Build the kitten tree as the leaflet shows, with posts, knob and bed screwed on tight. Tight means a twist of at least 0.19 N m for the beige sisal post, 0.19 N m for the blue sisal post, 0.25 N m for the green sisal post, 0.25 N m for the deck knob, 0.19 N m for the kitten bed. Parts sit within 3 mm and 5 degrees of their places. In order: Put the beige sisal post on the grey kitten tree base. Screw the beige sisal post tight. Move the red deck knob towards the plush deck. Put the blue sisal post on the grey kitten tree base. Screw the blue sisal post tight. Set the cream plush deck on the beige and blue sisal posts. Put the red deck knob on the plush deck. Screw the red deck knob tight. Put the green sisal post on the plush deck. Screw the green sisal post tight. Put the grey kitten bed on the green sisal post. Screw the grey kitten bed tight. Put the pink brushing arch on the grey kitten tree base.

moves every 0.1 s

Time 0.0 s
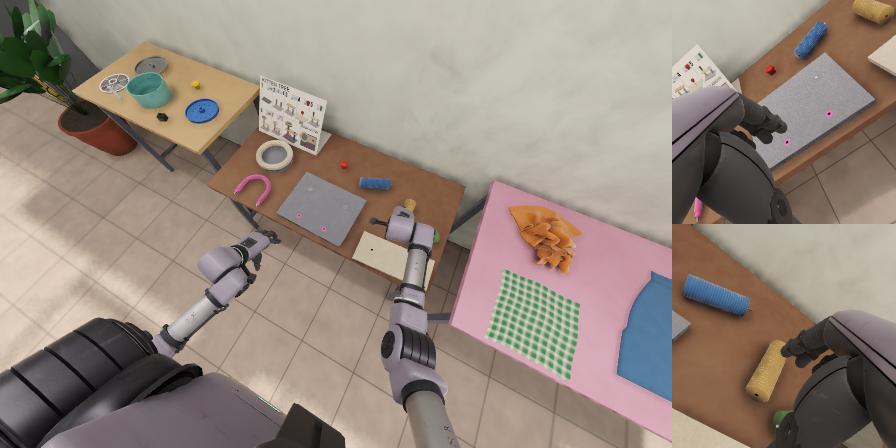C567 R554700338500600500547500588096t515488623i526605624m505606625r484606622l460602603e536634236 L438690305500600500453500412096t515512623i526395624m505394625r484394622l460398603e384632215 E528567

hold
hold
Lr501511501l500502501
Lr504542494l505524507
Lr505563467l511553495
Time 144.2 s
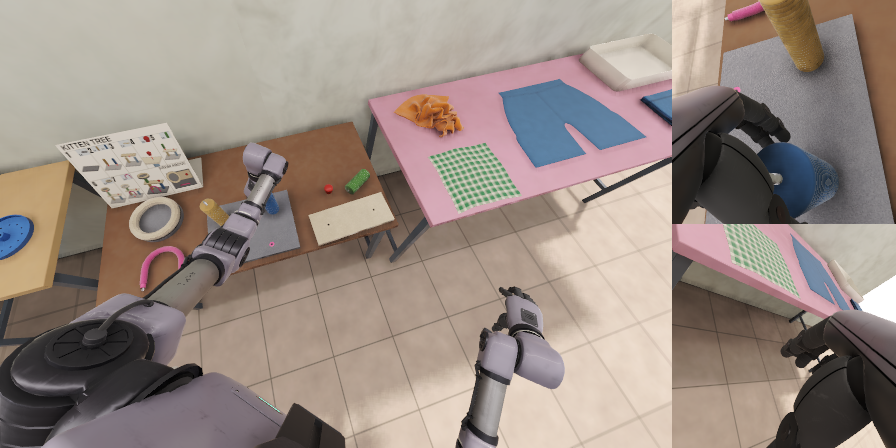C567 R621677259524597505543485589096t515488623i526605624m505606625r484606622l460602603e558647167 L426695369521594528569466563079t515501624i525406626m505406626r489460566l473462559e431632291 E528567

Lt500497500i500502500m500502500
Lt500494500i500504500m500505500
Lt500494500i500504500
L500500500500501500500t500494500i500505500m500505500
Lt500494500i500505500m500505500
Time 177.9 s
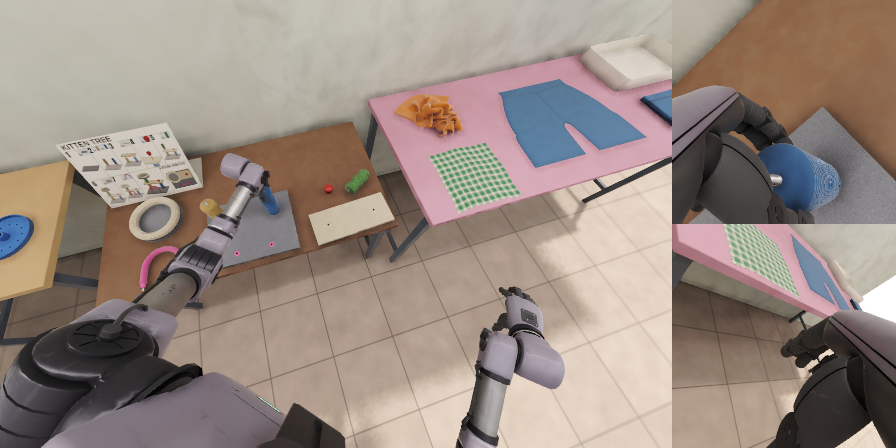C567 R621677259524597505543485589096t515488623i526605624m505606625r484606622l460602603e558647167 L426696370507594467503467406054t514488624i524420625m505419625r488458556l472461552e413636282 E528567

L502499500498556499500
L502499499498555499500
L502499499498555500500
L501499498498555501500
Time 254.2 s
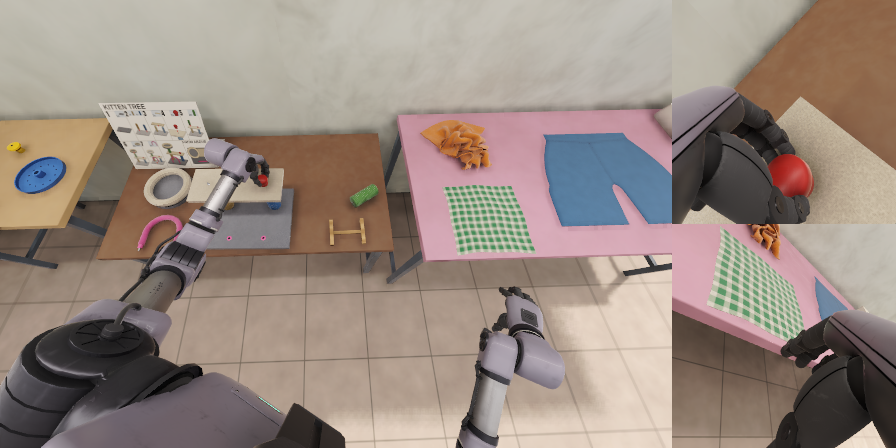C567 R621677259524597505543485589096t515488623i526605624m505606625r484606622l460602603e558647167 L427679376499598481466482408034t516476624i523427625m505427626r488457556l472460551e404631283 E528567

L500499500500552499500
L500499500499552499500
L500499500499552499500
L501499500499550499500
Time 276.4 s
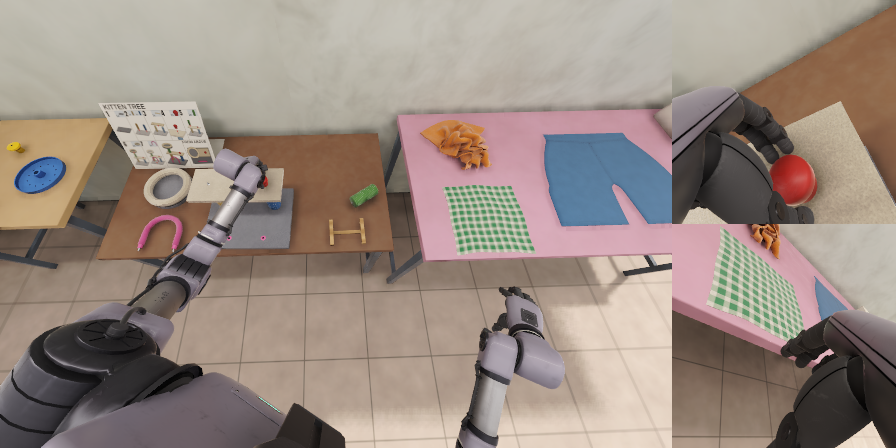C567 R621677259524597505543485589096t515488623i526605624m505606625r484606622l460602603e558647167 L427679376510599495528492404050t515485624i523421625m505421625r489460566l473463559e407637275 E528567

L500501500503446502500
L501501499502446503500
L501500499502446504500
L502500499501448504500
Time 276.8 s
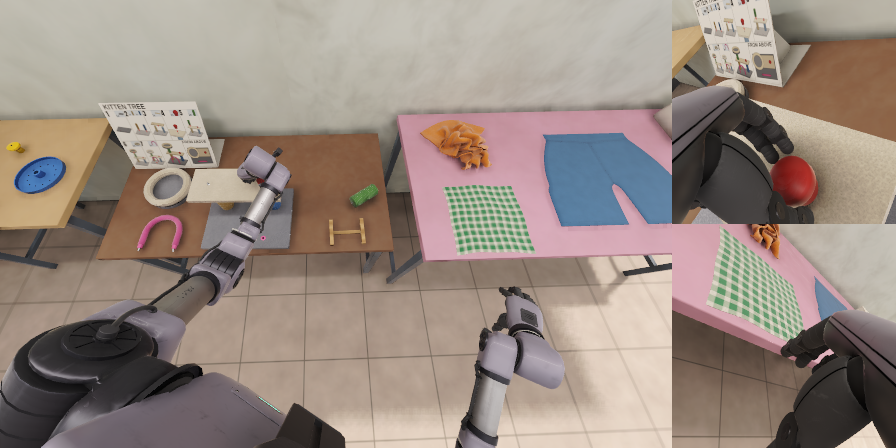C567 R621677259525597505543485589096t515488623i526605624m505606625r484606622l460602603e558647167 L427679376507600506588497453050t515485624i523421625m505421625r489460566l473463559e426640280 E528567

L502500500500456504500
L501499500500466504500
L501499499499481502500
L500500499499493501500
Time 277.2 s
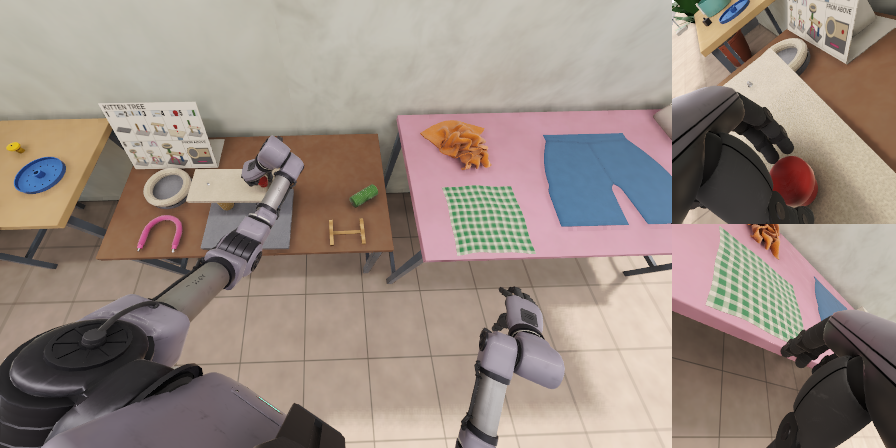C567 R621677259524597505543485589096t515488623i526605624m505606625r484606622l460602603e558647167 L427679376501600507600500493050t515485624i523421625m505421625r489460566l473463559e438634289 E528567

hold
hold
Lt500498500i500502500m500501500
L501500500500501500500t500495500i500505500m500505500
hold
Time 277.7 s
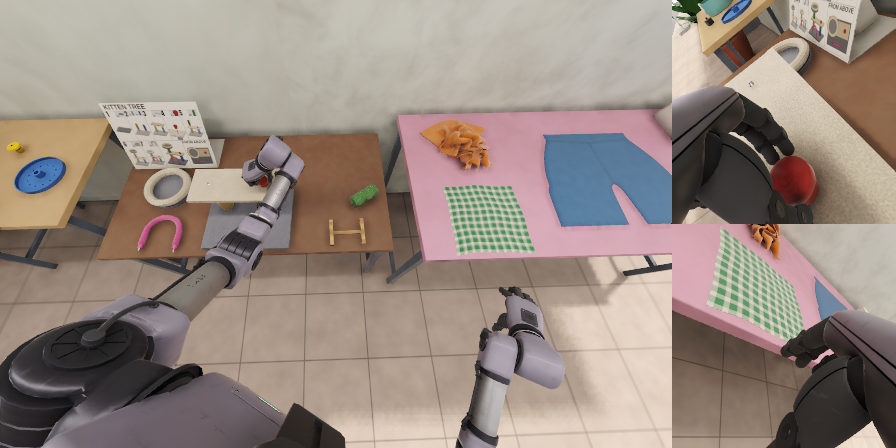C567 R621677259524597505543485589096t515488623i526605624m505606625r484606622l460602603e558647167 L427679376500600507600500492043t515482624i523424625m505424625r489460566l473463559e439633289 E528567

L500500500500501500500t500496500i500505500m500505500
L500500500500501500500t500496500i500505500m500505500
L500500500500501500500t500496500i500505500m500505500
L500500500500501500500t500496500i500499500m500505500
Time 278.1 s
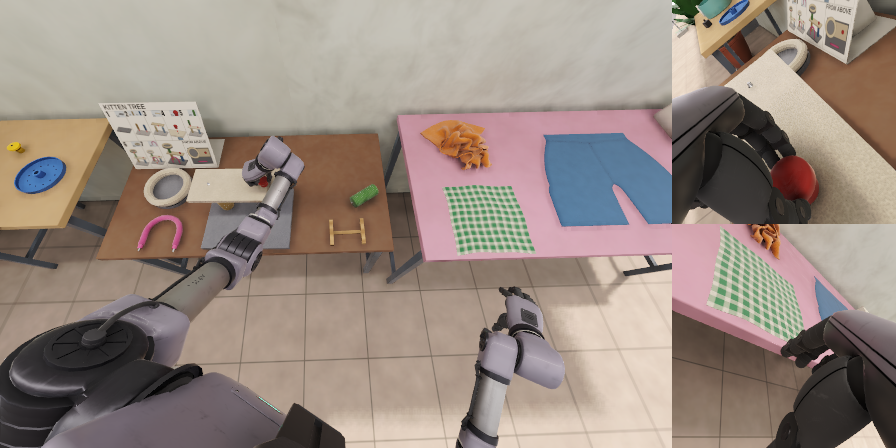C567 R621677259524597505543485589096t515488623i526605624m505606625r484606622l460602603e558647167 L427679376500600507600500491036t515479624i523428626m505429625r489460566l473463559e439634289 E528567

L500500500500502500500t500493499i500504499m500503499
L500500500500503500500t501479494i499511497m500509496r500500497l500499498
L500500500500505500500t502473491i499515496m500512495l500500497
L500500500500510500500t502474492r500500497
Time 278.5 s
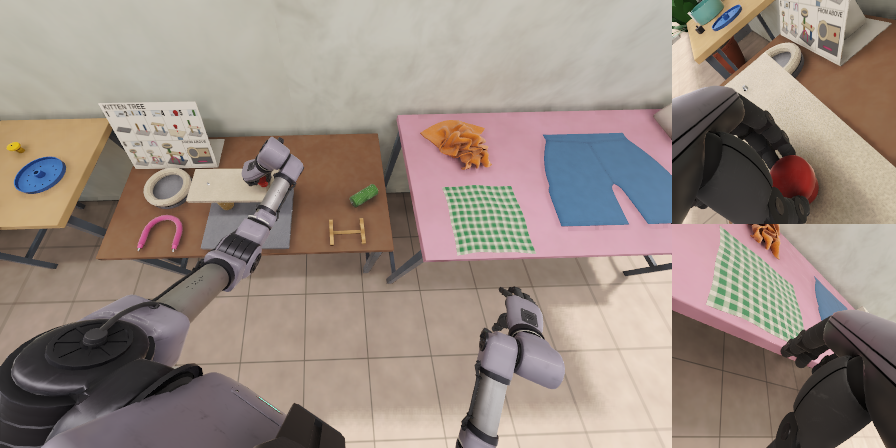C567 R621677259524597505543485589096t515488623i526605624m505606625r484606622l460602603e558647167 L427679376501600507599500485032t515477624i523429625m505429625r489460563l473462557e438635288 E528567

L500500500500517500500t502474492i499515497m500513496r500500497l500500498
L499500500500529500500l500500498
L499500501500540499500t502473491i499516496r500500497l500500498
L499500501500550499500t503471490i499516496m500515495r500499497l500500498
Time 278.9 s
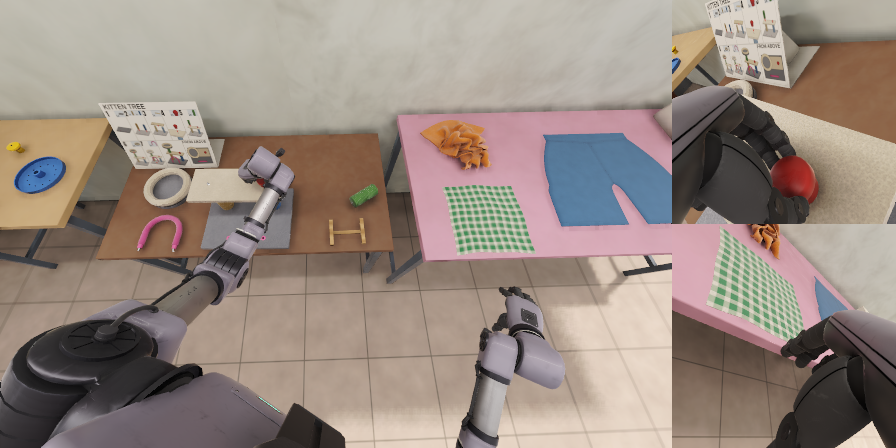C567 R621677259524597505543485589096t515488623i526605624m505606625r484606622l460602603e558647167 L427679376504600505581500441032t515477624i523429625m505430625r489460560l473462554e429640280 E528567

L499501501500555500500t503467488i499518495m500516494l500499498
L499500501500559500500t504463486i498520494m500518493r500499497l500499498
L500500501500560499500t504462485r500499498l500499498
L500500501500559498500r500499498
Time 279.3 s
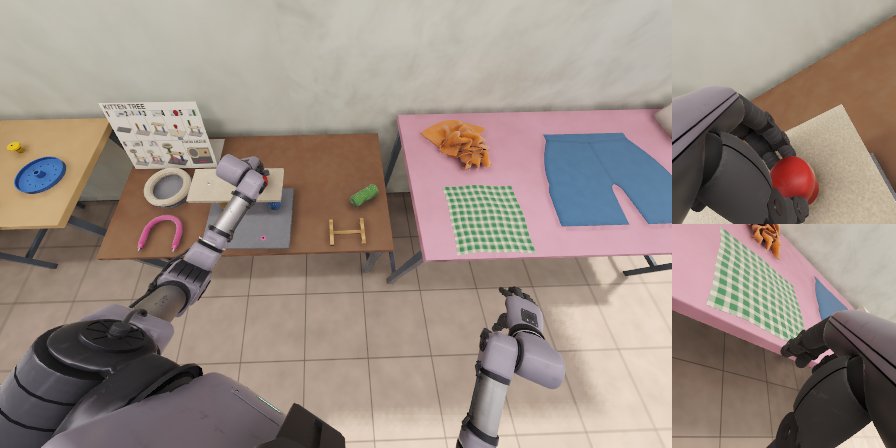C567 R621677259524597505543485589096t515488623i526605624m505606625r484606622l460602603e558647167 L427679376506600500506499400032t514477624i523430625m505430625r488458557l473461552e407638273 E528567

L500500500500555498500t505462485r500499499l500499499
L500500500500547499500
L500500501500538499500
L500500501500529499500
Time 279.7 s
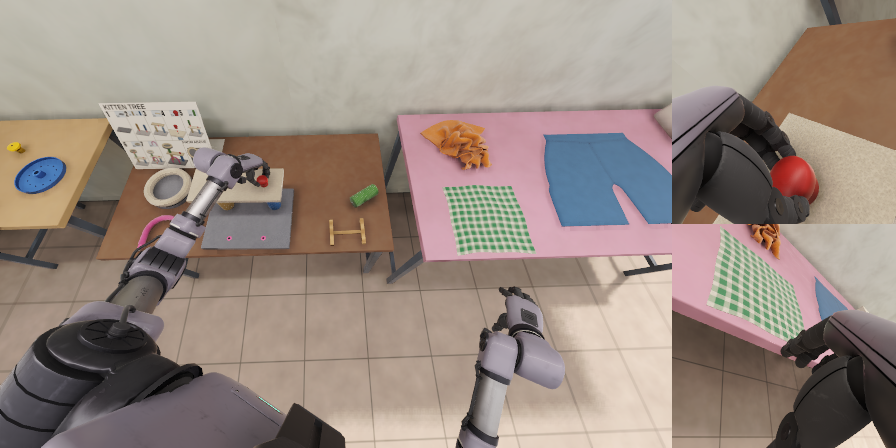C567 R621677259524597505543485589096t515488623i526605624m505606625r484606622l460602603e558647167 L427679376505600496445500417032t515477624i523430625m505430625r488457556l472460551e395629278 E528567

L500500500500522499500
L501500500499515499500
L501500500499511499500
hold
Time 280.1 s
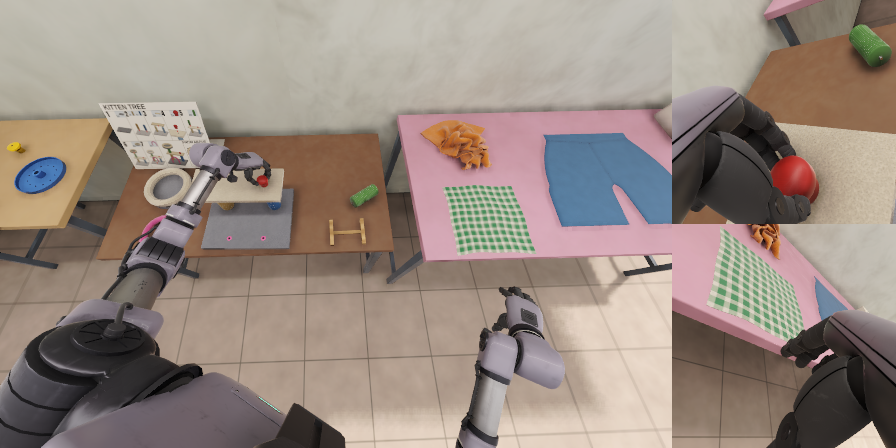C567 R621677259524597505543485589096t515488623i526605624m505606625r484606622l460602603e558647167 L427679376505600495429500430032t516477624i523430625m505431625r488457556l472460551e395626283 E528567

L501500500500502500500
hold
hold
L501500500500508500500
L501500500500516500500
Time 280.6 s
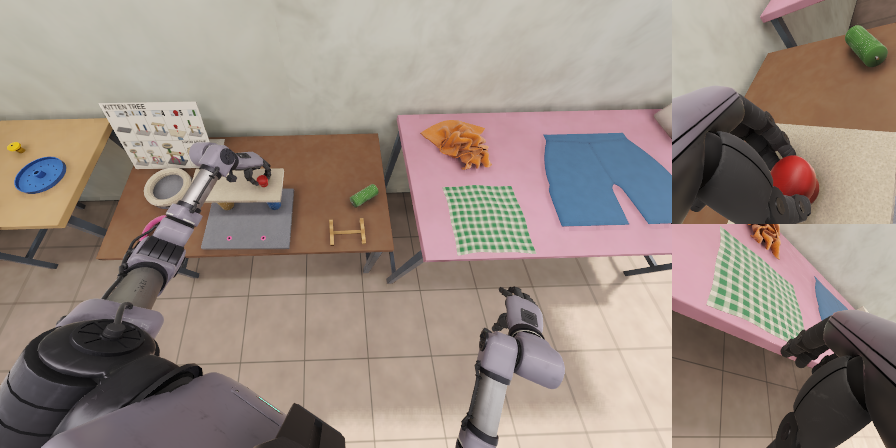C567 R621677259524597505543485589096t515488623i526605624m505606625r484606622l460602603e558647167 L427679376504600495426500433032t516477624i523430625m505431625r488457556l472460551e396626284 E528567

L501500500500521500500
L501500500500523500500
L501500499500521500500t500462485l500499500
L501500499500517499500
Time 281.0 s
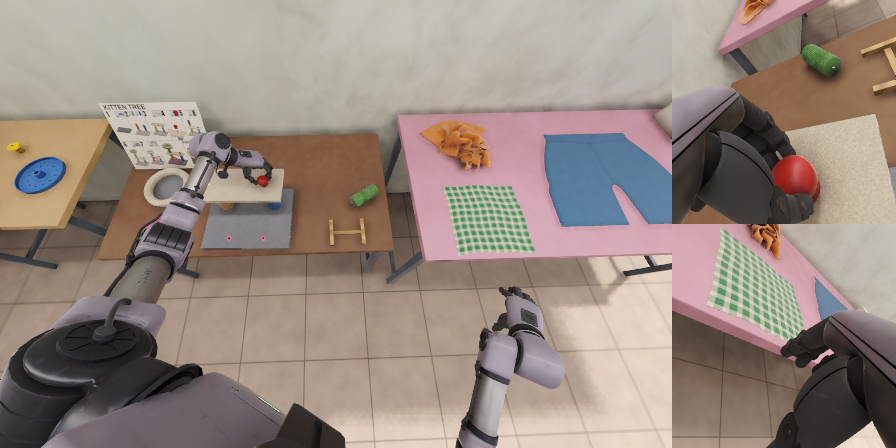C567 R621677259524597505543485589096t515488623i526605624m505606625r484606622l460602603e558647167 L427679376503600494409500458032t519477624i523430625m505431625r488457556l472460551e401622291 E528567

L501500498499510499500
L501500498499504500500
hold
L501500499
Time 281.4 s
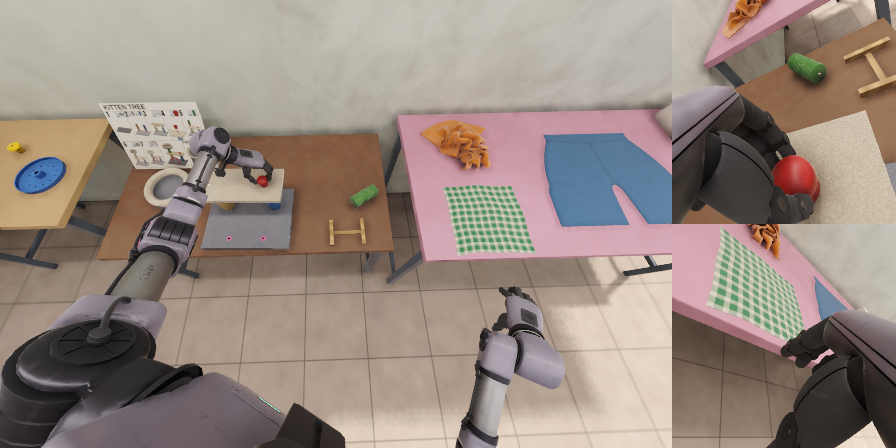C567 R621677259524597505543485589096t515488623i526605624m505606625r484606622l460602603e558647167 L427679376503600493406500465032t519477624i523430625m505431625r488457556l472460551e403621294 E528567

Lt498462485m500516493
L501500499500503500500
L500500499500509500500
L500500499500514500500t497462485
L501500499500515500500
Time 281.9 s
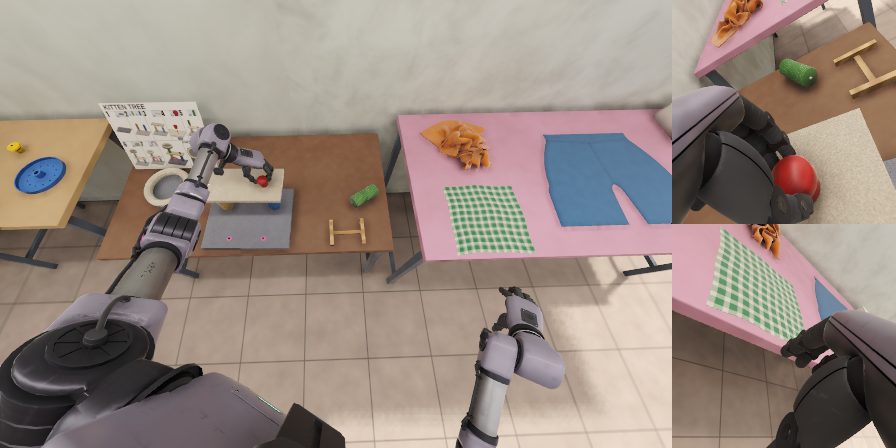C567 R621677259524597505543485589096t515488623i526605624m505606625r484606622l460602603e558647167 L427679376502600493403500475032t519477624i523430625m505431625r488457556l472460551e406619297 E528567

L501500499500514500500
L500500499500509500500
Lt495462485
hold
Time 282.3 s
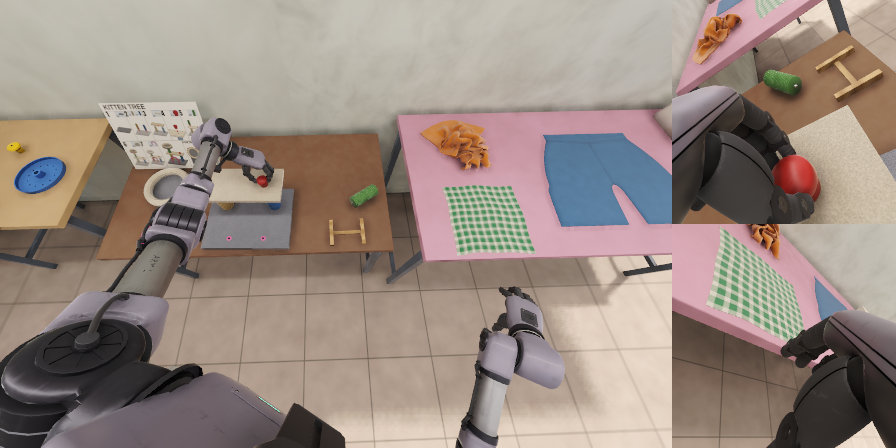C567 R621677259524597505543485589096t515488623i526605624m505606625r484606622l460602603e558647167 L427679376501600494401500486032t519477624i523429625m505431625r488457556l472460551e410617301 E528567

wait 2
Lt494462485i499520494
L500500498
hold
L500500498t493463484i499520494
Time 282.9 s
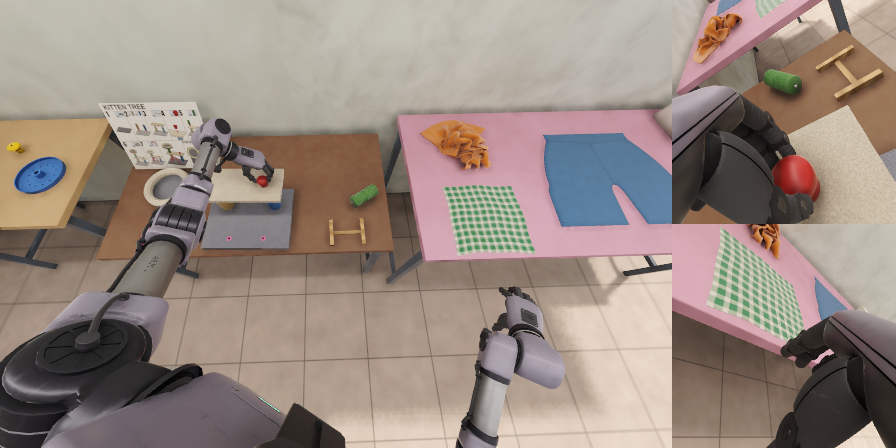C567 R621677259524597505543485589096t515488623i526605624m505606625r484606622l460602603e558647167 L427679376501600494401500486032t518477624i523429625m505431625r488457556l472460551e409617300 E528567

hold
L500500498
hold
Lt496480495i500510498m500509497
Lt501500500i500501500m500501500
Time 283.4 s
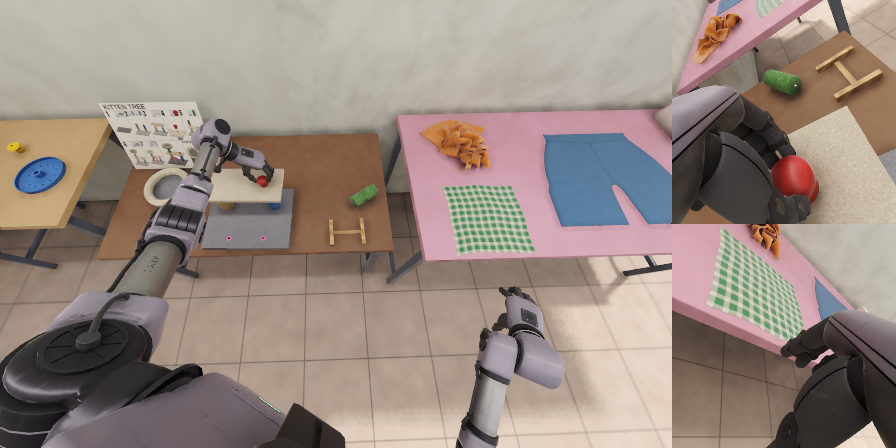C567 R621677259524597505543485589096t515488623i526605624m505606625r484606622l460602603e558647167 L427679376501600493401500486032t516477624i523429625m505430625r488457556l472460551e409617300 E528567

Lt501501500i500499500m500499500
hold
Lt500500499i500499500m500499500
Li500499500
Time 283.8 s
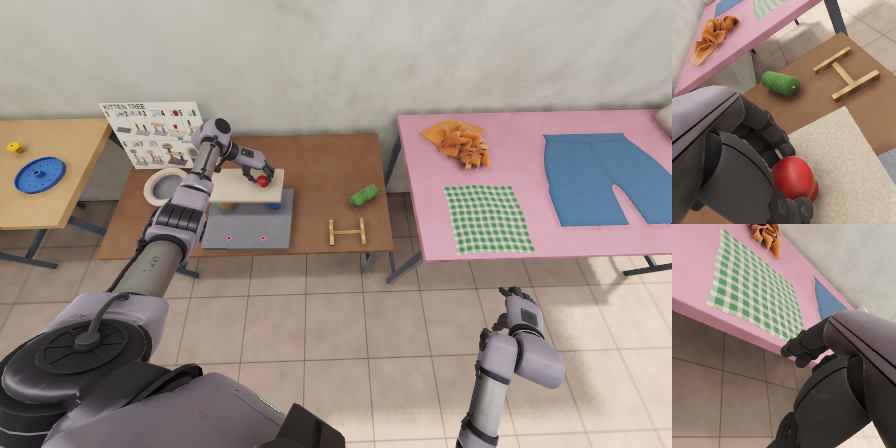C567 R621677259524597505543485589096t515488623i526605624m505606625r484606622l460602603e558647167 L427679376501600493401500487037t517479624i523427626m505428625r488457556l472460551e409617300 E528567

Lt500504500i500495500m500496500
Lt499509501i501492500m500491500r500502505l500502504
Lt498509501i501492500m500489500r500501505l501503506
Lt498505500i500496500m500495500r500501505l501502506
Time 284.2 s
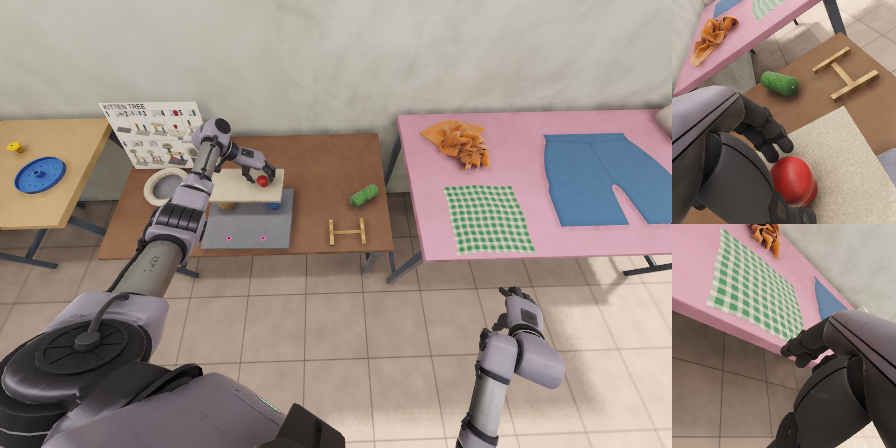C567 R621677259524597505543485589096t515488623i526605624m505606625r484606622l460602603e558647167 L427679375501600493401500488054t516488625i524419626m505418625r488459560l473462556e410617300 E528567

Lt499501500r500501505l500501504
Lr500501505
hold
Ll500500501
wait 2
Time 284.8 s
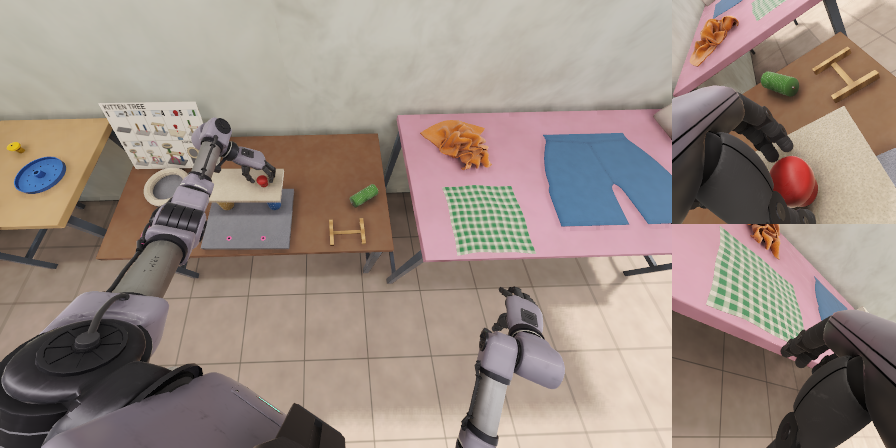C567 R621677259524597505543485589096t515488623i526605624m505606625r484606622l460602603e558647167 L427679376501600493401500488054t516488624i524419626m505419625r489460566l473463559e410617300 E528567

hold
hold
L500500501
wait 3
L500487500
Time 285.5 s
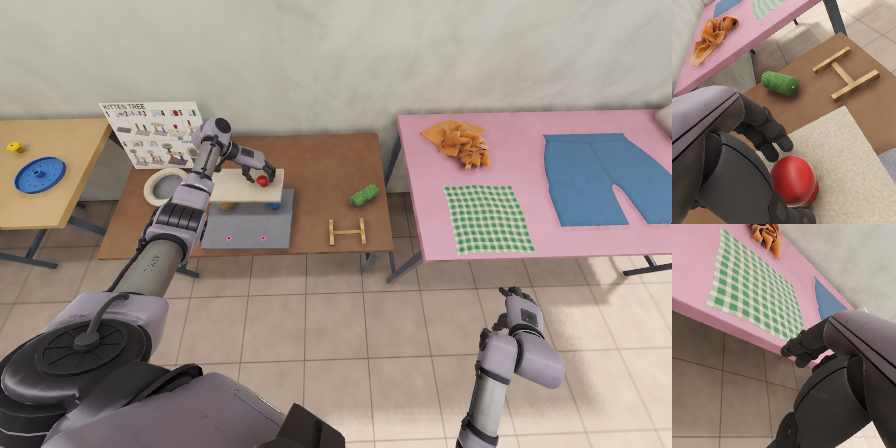C567 R621677259524597505543485589096t515488623i526605624m505606625r484606622l460602603e558647167 L427679376501600493401500488054t516488624i524419626m505419625r489460566l473463559e410617301 E528567

L500475500
L499473500
L500479500499500500500
L500488500
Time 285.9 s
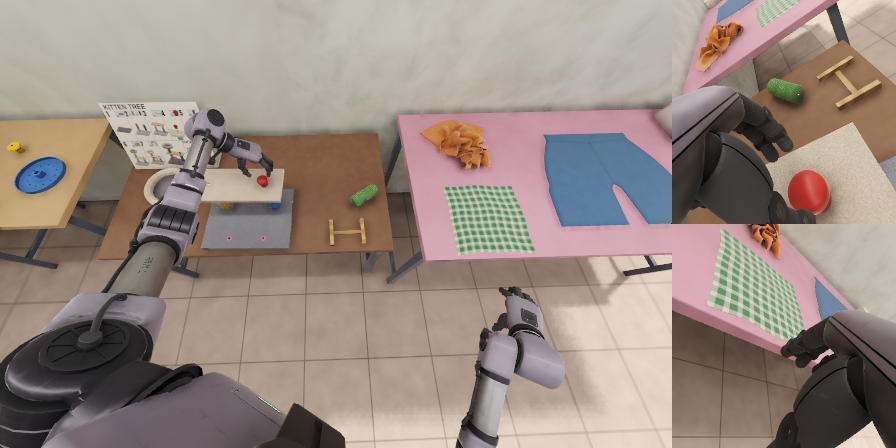C567 R621677259524597505543485589096t515488623i526605624m505606625r484606622l460602603e558647167 L427669376501600493401500488054t516488624i524419626m505419625r489460566l473463559e405616299 E528567

hold
L500499500
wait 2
Rr500499500
Rr502480501l502492504
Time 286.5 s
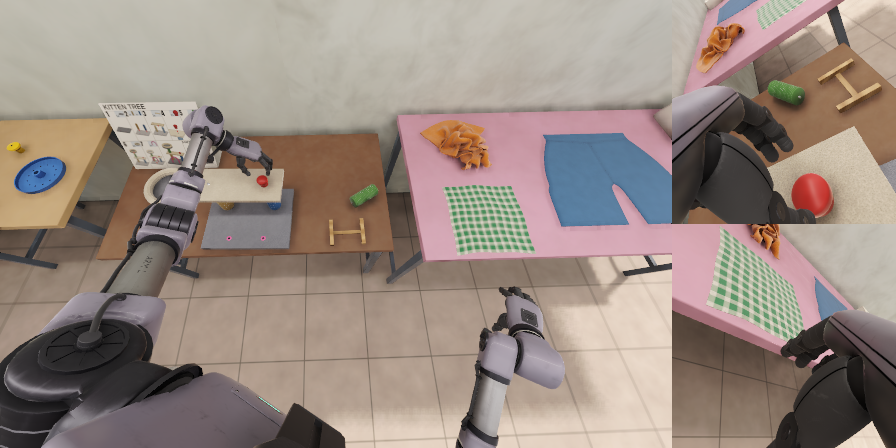C567 R621677259524597505543485589096t515488623i526605624m505606625r484606622l460602603e558647167 L427668376501600493401500488054t516488624i524419626m505419625r489460566l473463559e405616300 E528567

Rr504448487l508464505
Rr505439457l512440485
Rr502460447l510448457
Rr500488462l504475456
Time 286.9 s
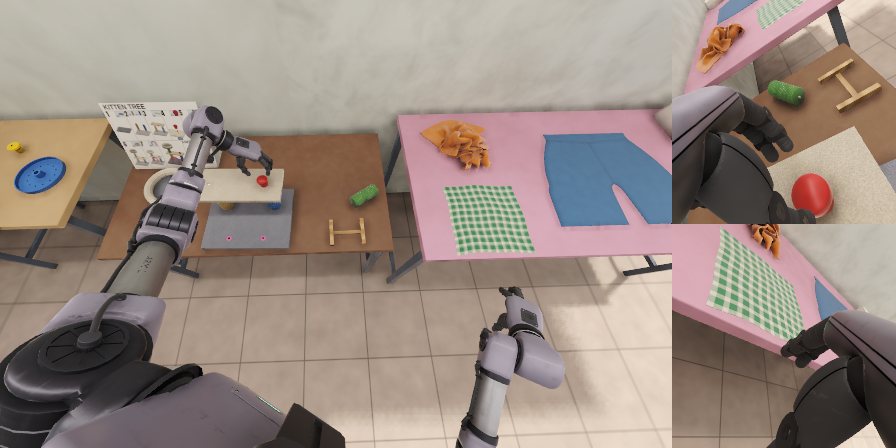C567 R621677259524597505543485589096t515488623i526605624m505606625r489540582l473540587e558647167 L427668376501600493401500488054t516488624i524419626m505419625r489460566l473463559e405616300 E528567

Rr500499485
Rr500500495l500501491
Rr500500498l500501496 L500501499500499501500
L503505496500494507500
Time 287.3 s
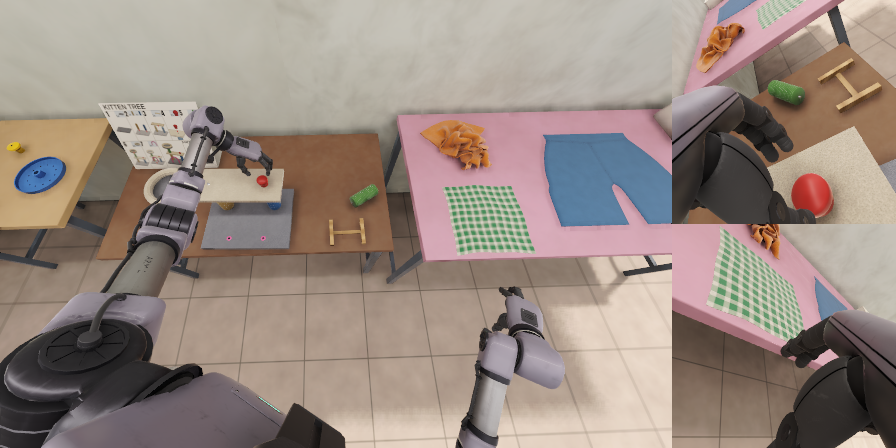C567 R621677259524597505543485589096t515488623i526605624m505606625r489540566l473537561e558647167 L427668376501600493401500487054t516488624i524419626m505419625r489460566l473463559e405616299 E528567

L506509491500489513500
L512514486502482516500
L517516482505476516500
L522516478509474511500
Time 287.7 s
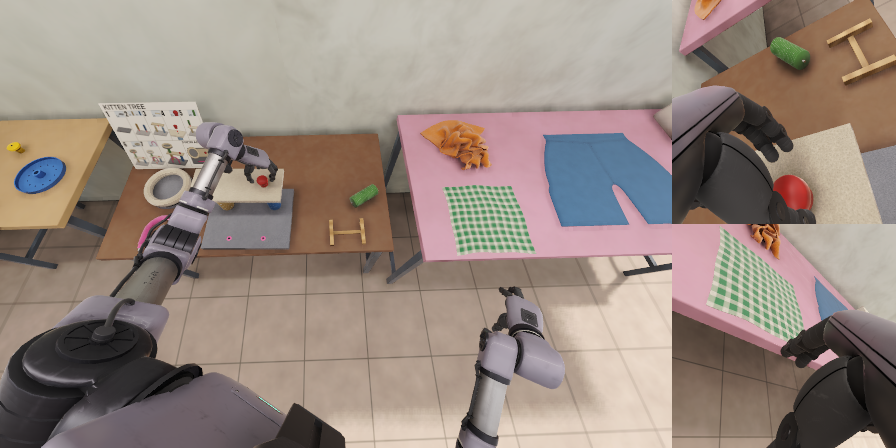C567 R621677259524597505543485589096t515488623i526605624m505606625r489540566l473538560e558647167 L431673371481598493410480463054t516488624i524419626m505419625r489460566l473463559e404627288 E528567

L527514475513472506500
L527511473516473499500
L527507471518475494500
L522503472517479492500
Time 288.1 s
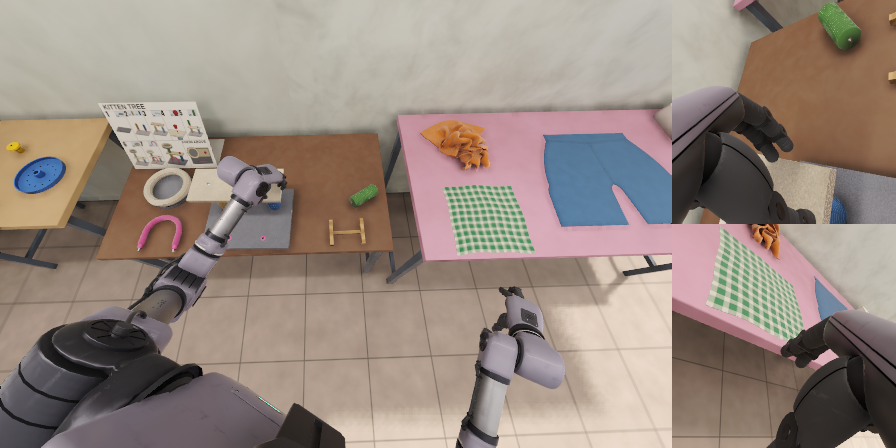C567 R621677259524597505543485589096t515488623i526605624m505606625r489540566l473538560e558647167 L442677360480598507432491427054t516488624i524419626m505419625r489460566l473463559e405640266 E528567

L518500475515483491500
L513499479512487491500
L509498484509491493500
L504499491505495496500
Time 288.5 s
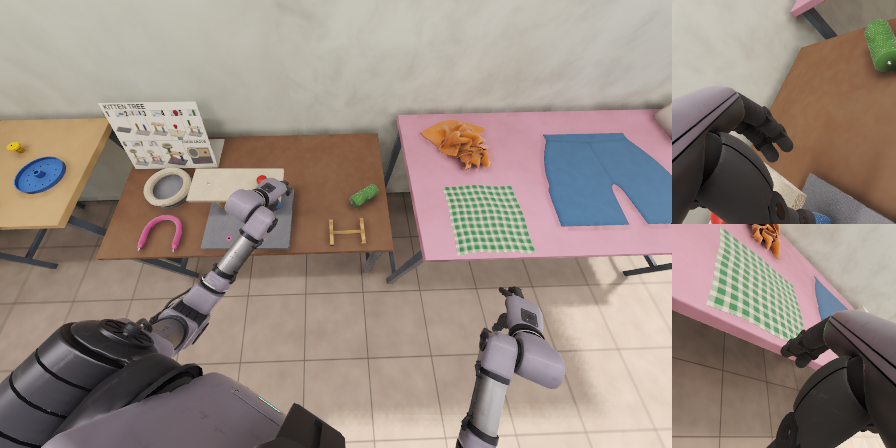C567 R621677259524597505543485589096t515488623i526605624m505606625r489540566l473538560e558647167 L448676351489597522449513415054t516488624i524419626m505419625r489460566l473463559e407646248 E528567

hold
hold
hold
hold
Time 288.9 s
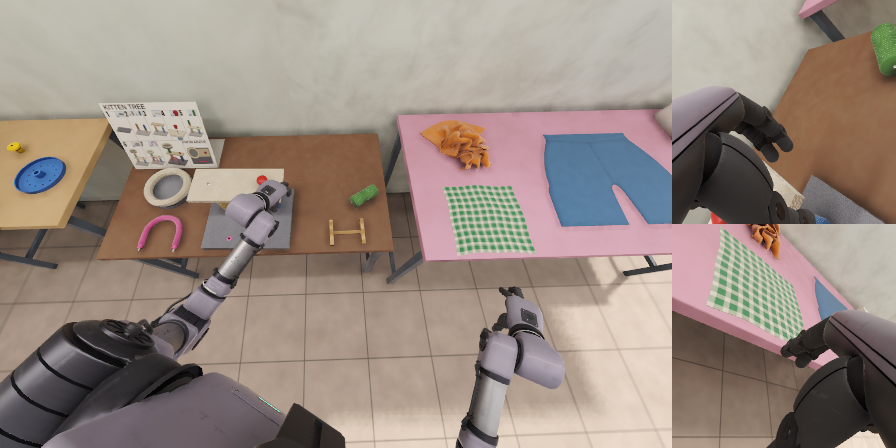C567 R621677259524597505543485589096t515488623i526605624m505606625r489540566l473538560e558647167 L449677350490597523450515415054t516488624i524419626m505419625r489460566l473463559e407647247 E528567

B500499505
L500500500 B500498514
B500497525
B501496536
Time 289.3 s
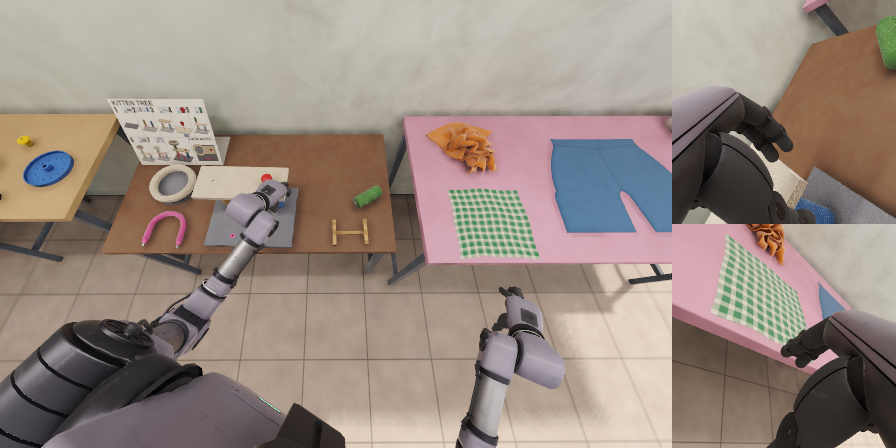C567 R621677259524597505543485589096t515488623i526605624m505606625r489540566l473538560e558647167 L449677350490597523450515415054t516488624i524419626m505419625r489460566l473463559e407647247 E528567

B501495545
B501494554
B500492562
B501492568
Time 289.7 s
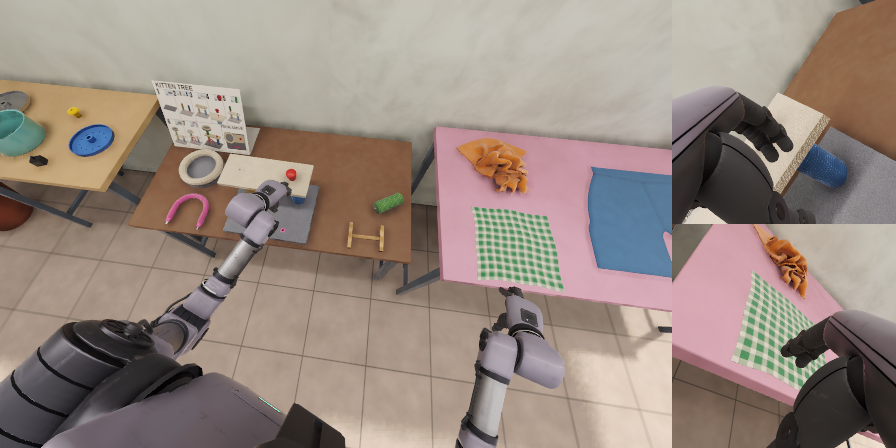C567 R621677259524597505543485589096t515488623i526605624m505606625r489540566l473538560e558647167 L449676350490597523450515415054t516488624i524419626m505419625r489460566l473463559e407647247 E528567

B501491574
B501491578
B501491578
B502490581
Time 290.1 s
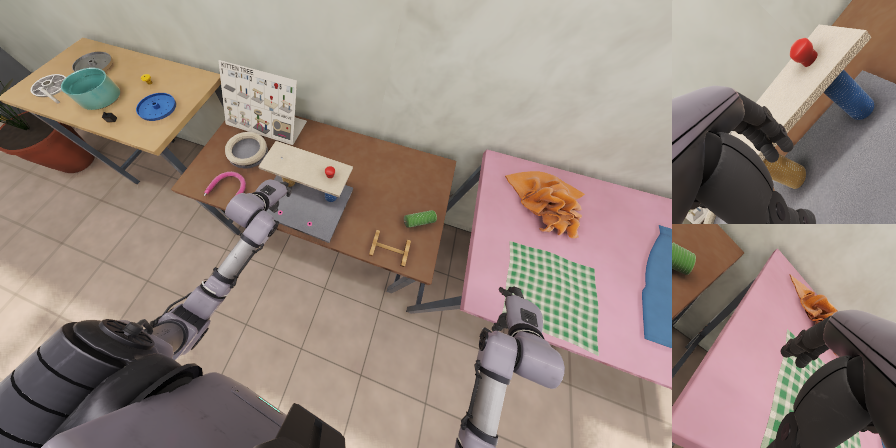C567 R621677259525597504543485589096t515488623i526605624m505606625r489540566l473538560e558647167 L449677350491597523450515415054t516488624i524419626m505419625r489460566l473463559e407647247 E528567

B502490579
B501490579
B501491577
B501492570
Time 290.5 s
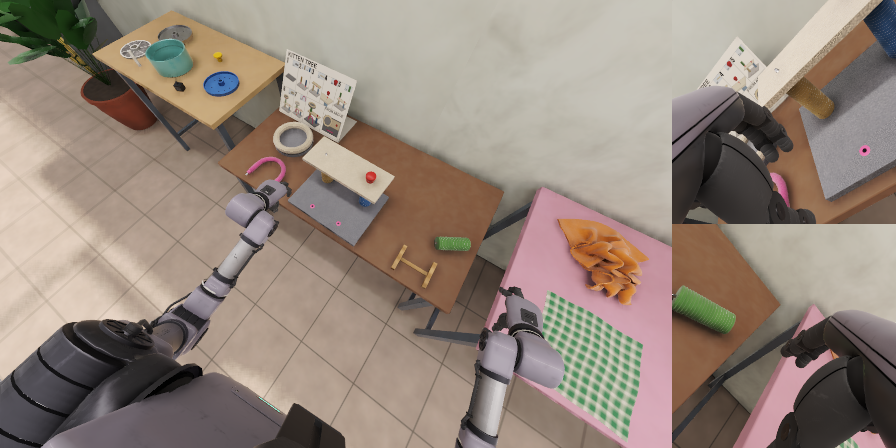C567 R621677259524597504543485589096t515488623i526605624m505606625r489540566l473538560e558647167 L449677350491597523450515415054t516488624i524419626m505419625r489460566l473463559e407647247 E528567

B501493564
B501493559
B501494549
B500495541
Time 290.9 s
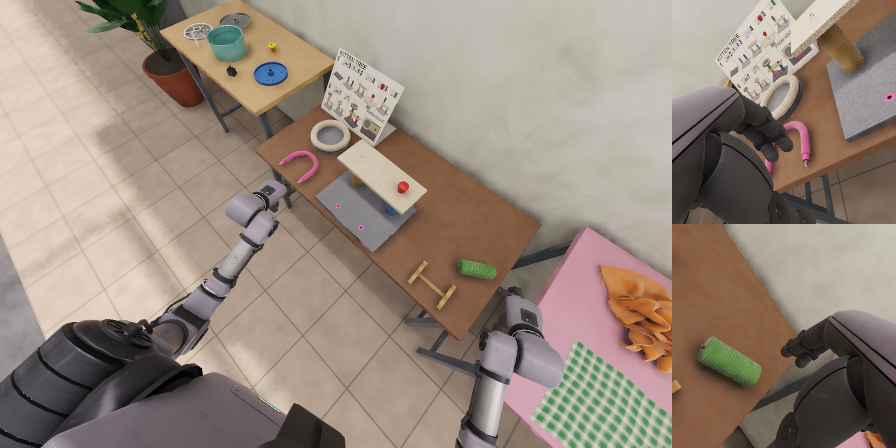C567 R621677259524597504543485589096t515488623i526605624m505606625r489540566l473538560e558647167 L449677350491597523450515415054t516488624i524419626m505419625r489460566l473463559e407647247 E528567

B500496531
B500498522
B500499511
B500499506
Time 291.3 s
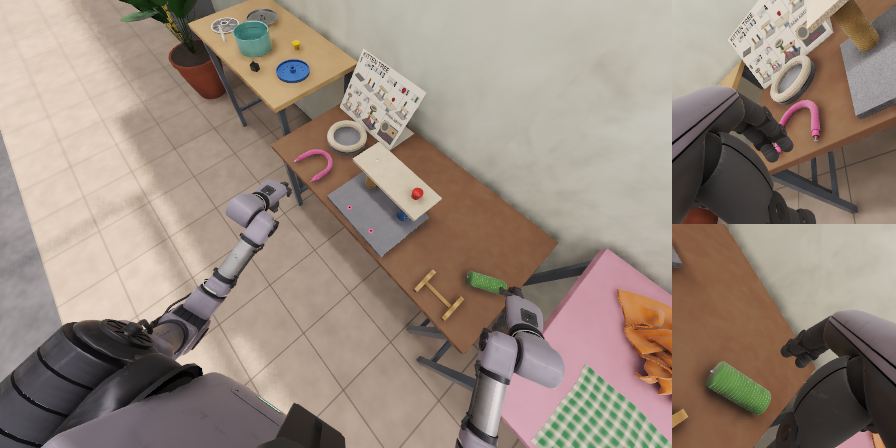C567 R621677259524597505543485589096t515488623i526605624m505606625r489540566l473538560e558647167 L449677350490597523450515415054t516488624i524419626m505419625r489460566l473463559e407647247 E528567

B499499510
B498498520
B497498532
B497497542
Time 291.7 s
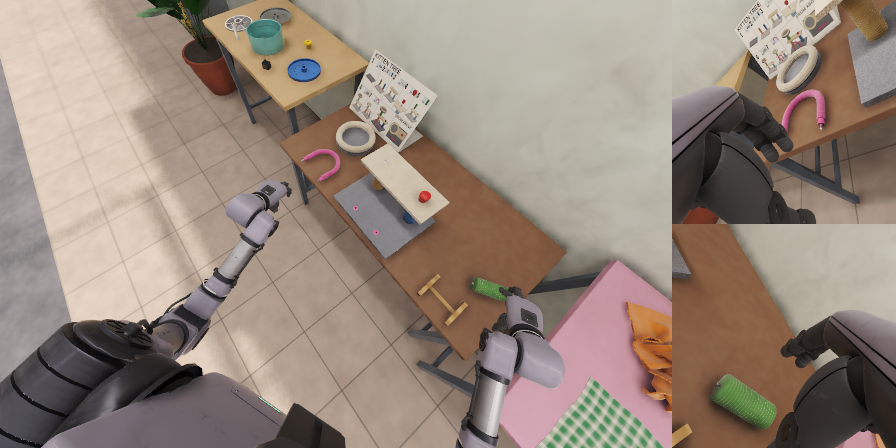C567 R621677259524597505543485589096t515488623i526605624m505606625r489540566l473538560e558647167 L449677350490597523450515415054t516488624i524419626m505419625r489460566l473463559e407647247 E528567

B496496551
B495494559
B494494565
B493494572
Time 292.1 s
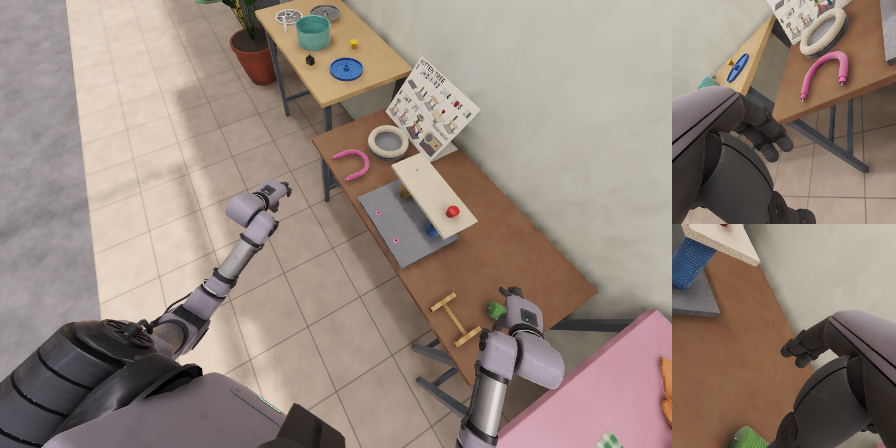C567 R621677259525597505543485589096t515488623i526605624m505606625r489540566l473538560e558647167 L449677350490597523450515415054t516488624i524419626m505419625r489460566l473463559e407647247 E528567

B493494575
B493493579
B494493581
B493493582
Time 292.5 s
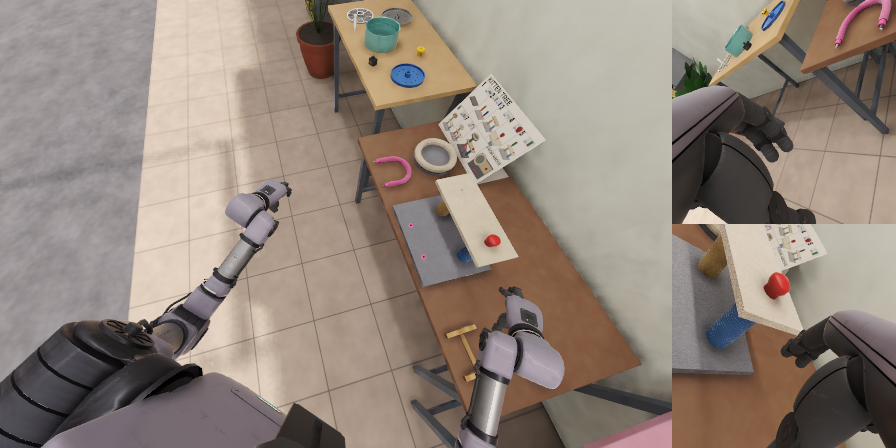C567 R621677259525597504543485589096t515488623i526605624m505606625r489540566l473538560e558647167 L449677350491597522450515415054t516488624i524419626m505419625r489460566l473463559e407647247 E528567

B493493578
B493493575
B494493573
B495494566
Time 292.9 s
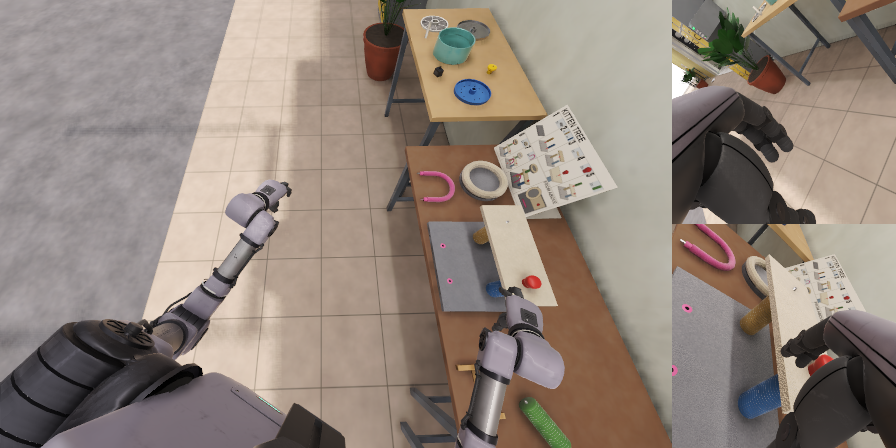C567 R621677259525597504543485589096t515488623i526605624m505606625r489540566l473538560e558647167 L449677350491597523450515415054t516488624i524419626m505419625r489460566l473463559e407647247 E528567

B495495559
B495496551
B496497544
B497497535
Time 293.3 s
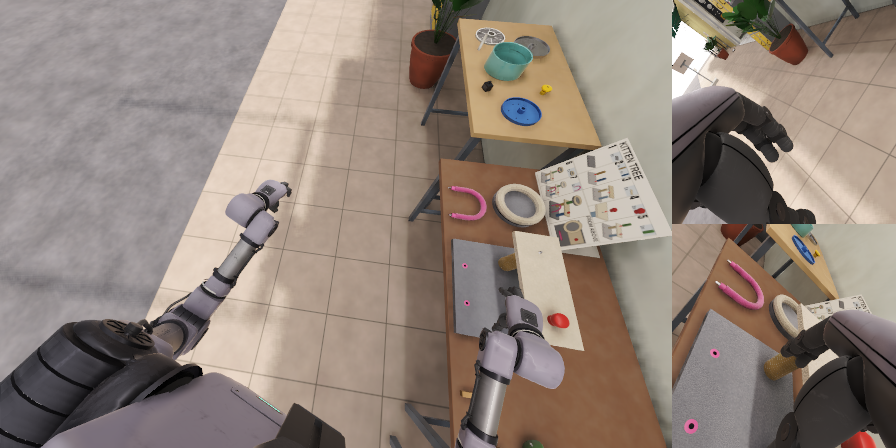C567 R621677259524597504543485589096t515488623i526605624m505606625r489540566l473538560e558647167 L449677350490597523450515415054t516488624i524419626m505419625r489460566l473463559e407647247 E528567

B498498524
B499499513
hold
hold
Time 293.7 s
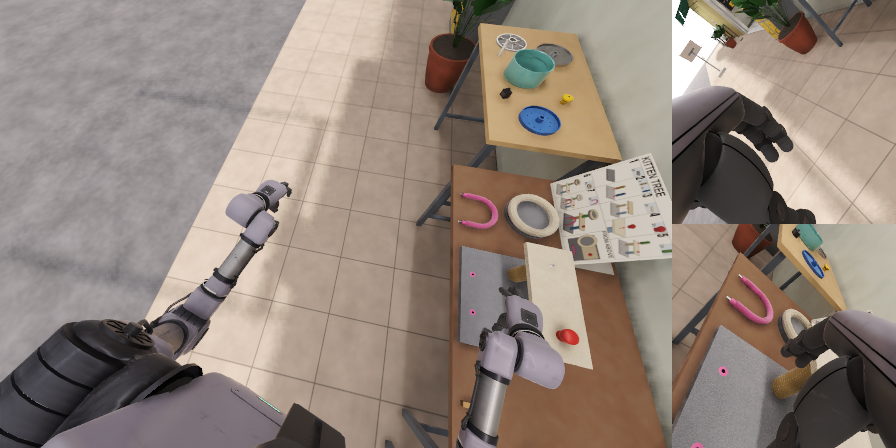C567 R621677259524597505543485589096t515488623i526605624m505606625r489540566l473538560e558647167 L449677350490597523450515415054t516488624i524419626m505419625r489460566l473463559e407647247 E528567

hold
hold
hold
E496500
E481498
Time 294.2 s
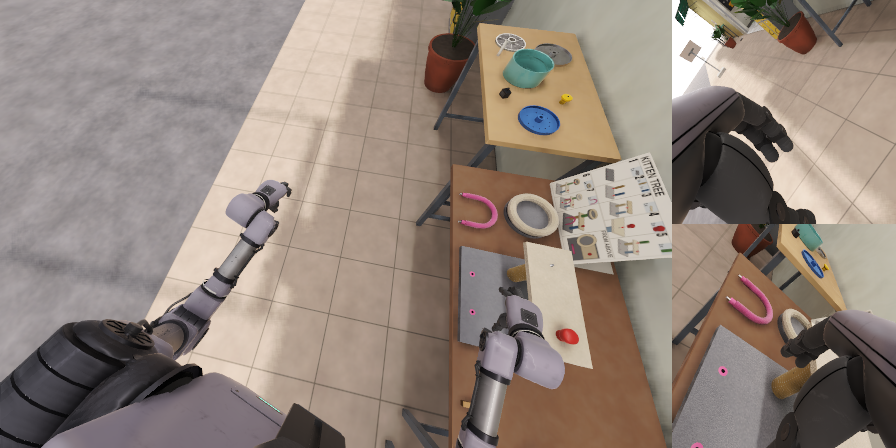C567 R621677259524597505543485589096t515488623i526605624m505606625r489540566l473538560e558647167 L448677350490597523450515414054t516488624i524419626m505419625r489460566l473463559e407647246 E528567

E457496
E428493
E400491
E375488
